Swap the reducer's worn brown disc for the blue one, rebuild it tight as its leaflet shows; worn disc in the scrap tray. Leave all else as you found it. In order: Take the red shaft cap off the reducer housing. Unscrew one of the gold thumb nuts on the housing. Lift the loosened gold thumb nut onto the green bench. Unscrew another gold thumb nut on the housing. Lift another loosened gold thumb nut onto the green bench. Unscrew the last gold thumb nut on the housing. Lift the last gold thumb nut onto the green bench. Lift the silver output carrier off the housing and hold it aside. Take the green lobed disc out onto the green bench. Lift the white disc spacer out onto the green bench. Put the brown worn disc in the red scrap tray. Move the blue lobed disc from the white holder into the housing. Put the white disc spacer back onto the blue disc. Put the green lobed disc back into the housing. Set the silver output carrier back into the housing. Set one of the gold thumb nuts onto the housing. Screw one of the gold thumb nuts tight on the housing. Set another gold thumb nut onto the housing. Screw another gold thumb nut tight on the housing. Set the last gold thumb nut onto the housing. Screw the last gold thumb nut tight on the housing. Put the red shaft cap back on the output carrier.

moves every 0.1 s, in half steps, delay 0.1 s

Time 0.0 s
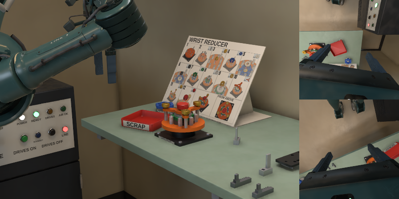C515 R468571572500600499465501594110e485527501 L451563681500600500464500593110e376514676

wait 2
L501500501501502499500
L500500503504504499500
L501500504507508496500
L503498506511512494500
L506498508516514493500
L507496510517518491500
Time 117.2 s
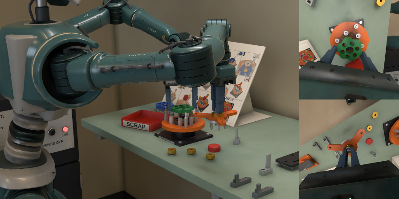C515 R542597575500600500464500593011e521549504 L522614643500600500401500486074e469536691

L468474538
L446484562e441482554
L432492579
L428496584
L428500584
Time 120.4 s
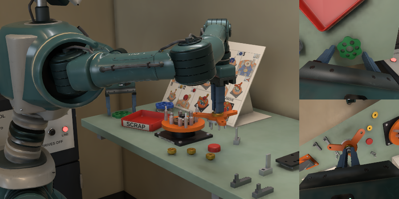C515 R542597575500600500464500593011e520549504 L469635707500600500401500486085e399556722

L511406486
L523408469
L541424450501500501460
L554448435501500501460
L562472423500500500464
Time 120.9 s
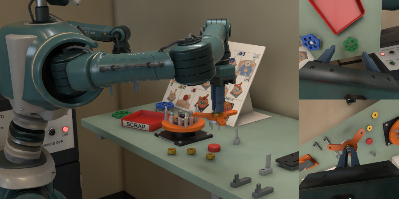C515 R542597575501600500464500593011e520549504 L474613701500600500401500486078e401552722

L565488418
L566498416
L568500418
L568500418e605472469
L568500418e600472462
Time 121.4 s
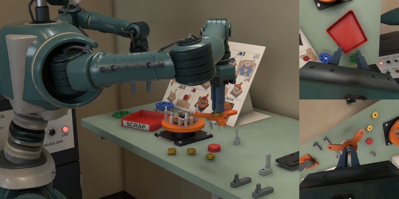C515 R542597575501600500464500593011e520549504 L491610680500600500401500486042e427544720

L566500419
L566500419
L568500418500500500500
L568500418
L566502419
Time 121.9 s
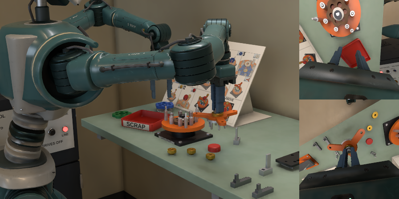C515 R542597575501600500464500593011e520549504 L508610659499600500401499486042e453540708

L563506422
L552516436e556508443
L532526462e534508463
L516532484
L504532499
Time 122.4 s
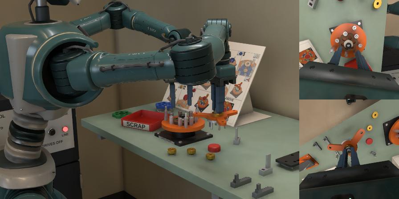C515 R542597575500600500464500593011e520548504 L523613641499600500401499486042e470541692

L501524501
hold
hold
hold
hold
hold
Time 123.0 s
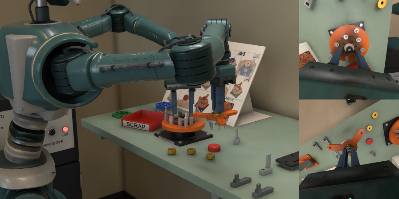C515 R542597575500600500464500593011e520549504 L523618641500600500401500486042e471544692

L499510499
L499522499
L499528499
L500524500
L499514501
hold
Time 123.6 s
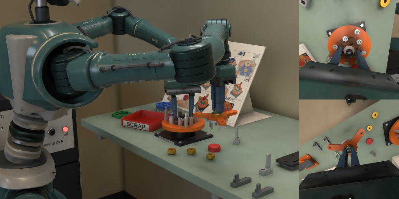C515 R542597575500600500464500593011e520549504 L523623640500600500401500486042e472546692

hold
L500500500500500500484
hold
hold
hold
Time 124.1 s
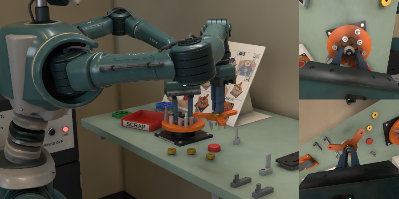C515 R542597575500600500464500593011e520549504 L523623640500600500401500486034e472546692

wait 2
L500488500500500500490
L500476500
L500470500
L500472500
L500470500
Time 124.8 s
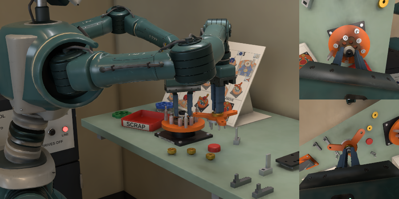C515 R542597575500600500464500593011e520549504 L523620640500600500401500486032e471545692

L500470500
L499470504
L503470514
L510474541
L519482569
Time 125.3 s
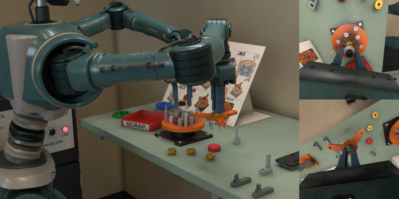C515 R542597575500600500464500593011e520549504 L523612642500600500401500486032e470541693

L523492588
L524498592
L524500592
L523502590e482504518
L521516586
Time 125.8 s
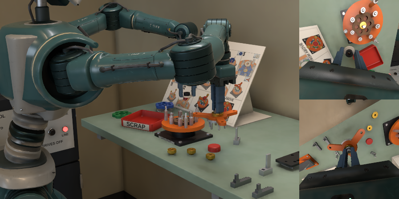C515 R542597575500600500464500593011e520549504 L529610663499600500401499486032e464543700

L520534579
L513562555
L507582530
L503590511
L503586503
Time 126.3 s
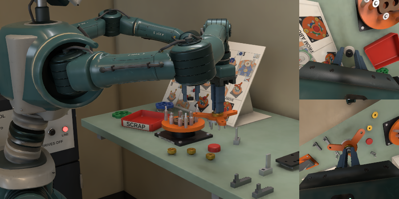C515 R542597575500600500464500593011e520549504 L533621680499600500401499486032e463550702

L501568499
L499544499
L499526499
L500518500
L500512500
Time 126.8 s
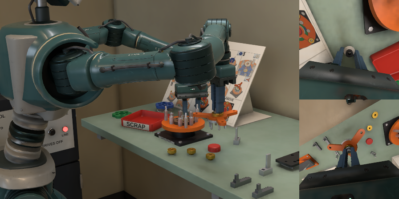C515 R542597575500600500464500593011e520549504 L533637680499600500401499486032e465558701

hold
hold
L500500500500500500511
hold
hold
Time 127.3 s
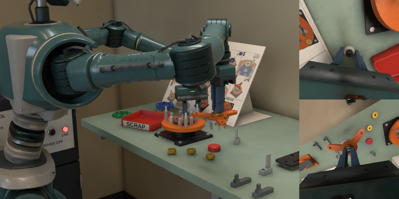C515 R542597575500600500464500593011e520549504 L533638680499600500401500486037e465559701

hold
L500496500
L500478500499498499500
L500452500499496499500
L499422501500488500500e492456506
L499402496500482500500e492444503
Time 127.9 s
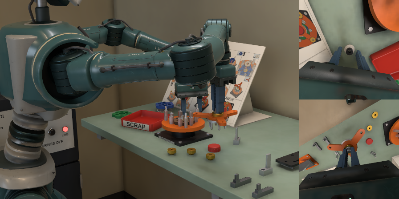C515 R542597575500600500464500593011e520549504 L533634680500600500401500485043e464556702

L496396479500478500500
L490408456500476500536
L483438429500476500500
L479470405501476501500
L476490391500478503500
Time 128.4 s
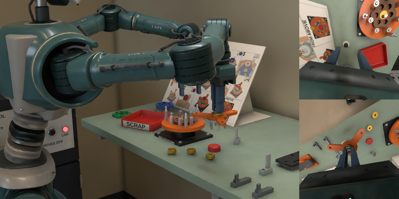C515 R542597575500600500464500593011e520549504 L532611672501600500406501466058e463543701

L477498390499478501500
L477504393499476499500
L477510401500478500500e530486459
L484520428500484500500
L491530460499490501500
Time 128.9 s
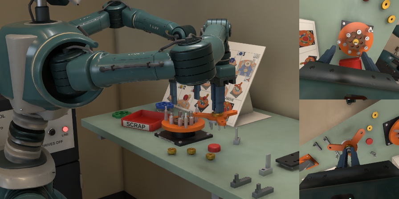C515 R542597575500600500464500593011e520549504 L526611644500600501415500447079e470540692

L496536484
L499532496
L500520500
hold
hold
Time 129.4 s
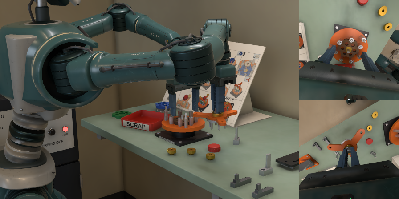C515 R542597575500600500464500593011e520549504 L524618638499600500417499444079e473543690

hold
hold
L500502500
L499504499501498499500
L499512499
L500518500
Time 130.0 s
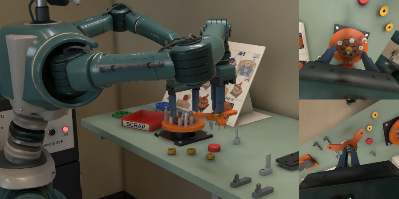C515 R542597575500600500464500593011e520549504 L524619638500600500418500443079e473543690

L500522500
L500524500
L500522500
L499520501
L499512501
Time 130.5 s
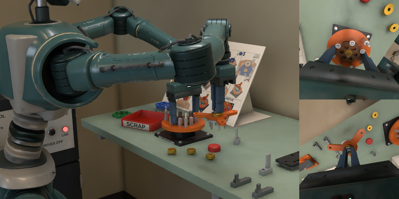C515 R542597575500600500464500593011e520549504 L524624638500600500418500443079e474545689

hold
hold
L500500500500500500488
hold
hold
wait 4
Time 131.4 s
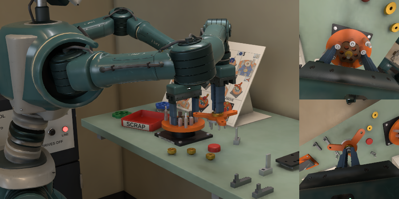C515 R542597575500600500464500593011e520549504 L524625639500600501418500443075e474546689

hold
hold
L500500500500500500490
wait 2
L500486500
L500472500
L500462500
L499462499
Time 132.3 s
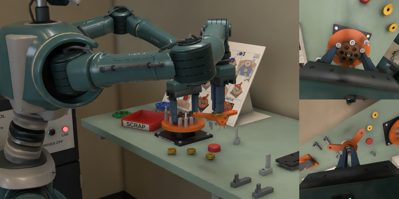C515 R542597575500600500464500593011e520549504 L524622638500600501418500443074e473545689

L500462500
L499464501
L496464504
L487464513
L466472537
